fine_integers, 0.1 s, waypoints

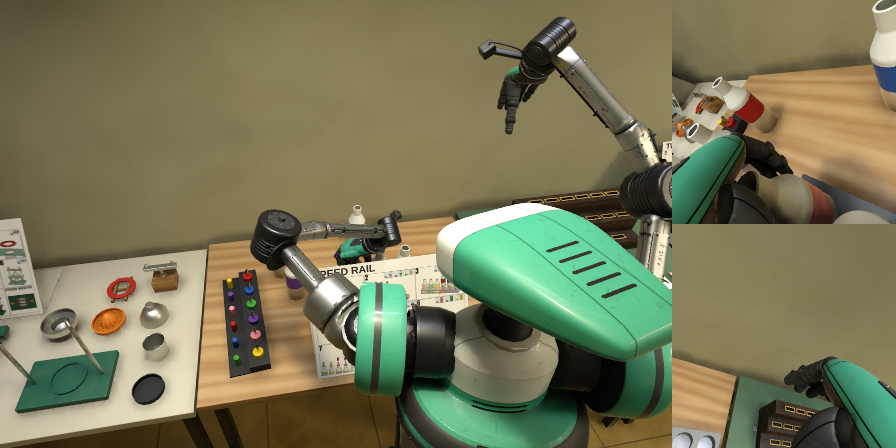R 496 -57 606, 0 0 -100, 100 -9 0, 96, tips 15 -12 123, 21 106 124, 4 106 125, -13 107 122, -28 104 102. L 470 267 114, 0 -1 -100, -37 -93 1, 48, tips 15 -15 124, 24 -77 125, 6 -78 125, -10 -43 55, -22 -42 51. Base. Camera -404 235 1049, 75 7 -66, 10 -100 0
49648,-5722,60588,-23153,-21212,70,9600,1495,-1203,12307,2111,10564,12424,395,10633,12533,-1255,10668,12163,-2815,10436,10223,46957,26744,11439,30736,-5975,-34,4787,1489,-1475,12431,2378,-7722,12533,590,-7802,12522,-1000,-4323,5547,-2181,-4180,5078,0,0,0

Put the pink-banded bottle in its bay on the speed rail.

49696,-5743,60600,-23080,-21333,70,9600,1492,-1200,12307,2113,10562,12425,393,10631,12533,-1256,10666,12164,-2815,10434,10224,46921,26744,10978,30565,-6740,-69,3372,1701,-3997,11916,2250,-6509,12335,614,-6475,12138,-1013,-4353,5523,-2141,-4179,5081,-12,51,1
